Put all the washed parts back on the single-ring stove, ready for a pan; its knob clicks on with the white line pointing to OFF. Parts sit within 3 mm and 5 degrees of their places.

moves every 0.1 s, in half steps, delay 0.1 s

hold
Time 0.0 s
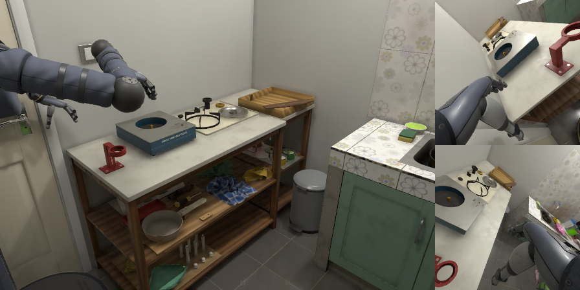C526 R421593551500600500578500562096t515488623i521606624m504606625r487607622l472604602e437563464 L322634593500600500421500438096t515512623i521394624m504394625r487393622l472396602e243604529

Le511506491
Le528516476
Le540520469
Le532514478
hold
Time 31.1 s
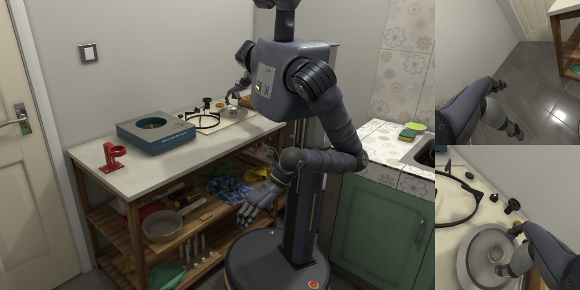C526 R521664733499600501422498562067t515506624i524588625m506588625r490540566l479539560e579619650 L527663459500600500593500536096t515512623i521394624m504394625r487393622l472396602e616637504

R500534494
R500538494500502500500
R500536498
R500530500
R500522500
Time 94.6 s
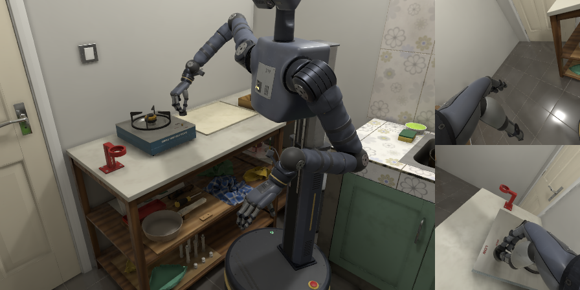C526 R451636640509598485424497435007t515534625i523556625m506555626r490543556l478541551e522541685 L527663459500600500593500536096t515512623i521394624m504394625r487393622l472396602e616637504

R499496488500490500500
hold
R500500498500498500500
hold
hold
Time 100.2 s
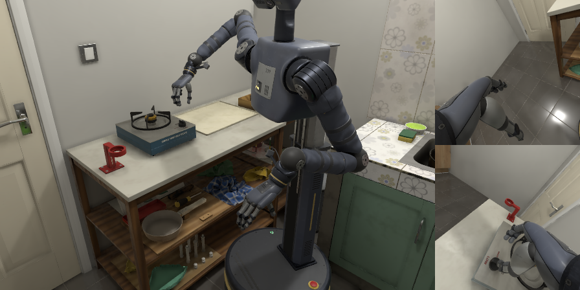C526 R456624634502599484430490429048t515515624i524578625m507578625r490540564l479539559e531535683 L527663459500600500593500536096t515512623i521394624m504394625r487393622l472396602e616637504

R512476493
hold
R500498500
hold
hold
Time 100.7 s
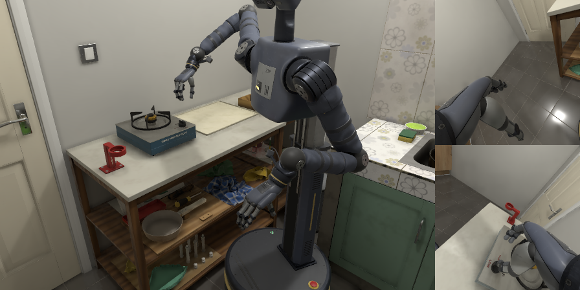C526 R459618632502599484430490429048t515515624i524578625m507578625r490540566l479539560e535531682 L527663459500600500593500536096t515512623i521394624m504394625r487393622l472396602e616637504

hold
hold
hold
hold
hold
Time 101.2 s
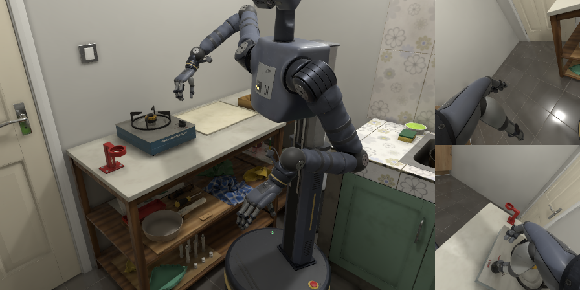C526 R459618632503599484430490429048t515515624i524578625m507578625r490540566l479539560e535531682 L527663459500600500593500536096t515512623i521394624m504394625r487393622l472396602e616637504

hold
hold
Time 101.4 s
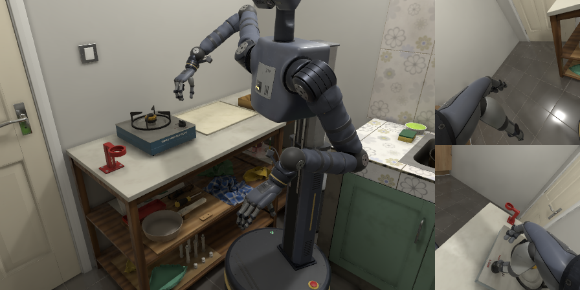C526 R459618632502599484430490429048t515515624i524578625m507578625r490540566l479539560e535531682 L527663459500600500593500536096t515512623i521394624m504394625r487393622l472396602e616637504

hold
hold
hold
hold
hold
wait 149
done
